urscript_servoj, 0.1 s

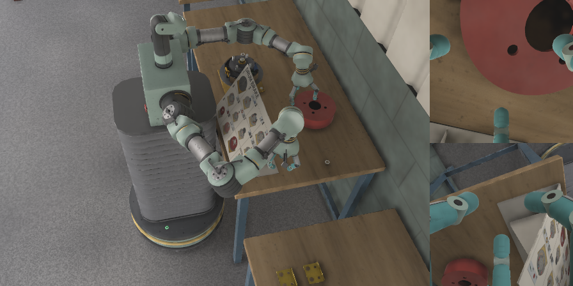R joints 131 75 -108 106 -127 139 29, 380 -451 271, 0 0 -100, -64 77 0, 50, tips 0 -33 147, 29 16 147, -29 17 147. L joints 91 5 -93 55 -119 96 -10, 641 5 100, 12 -7 -99, 85 -51 14, 104, tips 0 60 147, 52 -30 147, -52 -30 147. Torso joints 336. Base. Camera -30 -1243 1518, 12 59 -80, 98 -20 0
servoj([2.2912, 1.3099, -1.8781, 1.8521, -2.2175, 2.4247, 0.5029]) # right
rq_move(165) # right
set_thumb([0.000, -0.033, 0.147]) # right
set_index([0.029, 0.016, 0.147]) # right
set_middle([-0.029, 0.017, 0.147]) # right
servoj([1.5890, 0.0860, -1.6287, 0.9652, -2.0845, 1.6775, -0.1688]) # left
rq_move(69) # left
set_thumb([0.000, 0.060, 0.147]) # left
set_index([0.052, -0.030, 0.147]) # left
set_middle([-0.052, -0.030, 0.147]) # left
set_torso([0.336])
set_base([0.000, 0.000, 0.0000])

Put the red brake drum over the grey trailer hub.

set_index([0.028, 0.017, 0.147]) # right
set_middle([-0.028, 0.017, 0.147]) # right
servoj([1.5425, 0.0839, -1.6335, 0.9568, -2.0982, 1.6340, -0.1538]) # left
rq_move(68) # left
